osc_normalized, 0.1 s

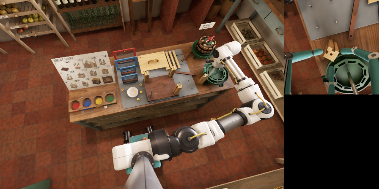R 450 -637 168, 0 0 -100, 71 -70 0, 51, tips 0 -32 200, 28 16 199, -28 16 199. Base. Camera 52 -24 1073, 35 -7 -93, -21 -98 -1

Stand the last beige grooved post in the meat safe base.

[0.000, -0.002, -0.038, 0.000, 0.000, 0.000, 0.41, 0.000, 0.000, 0.000, 0.000, 0.000, 0.000, 0.000, 0.000, 0.000, 0.000, 0.000, 0.000]
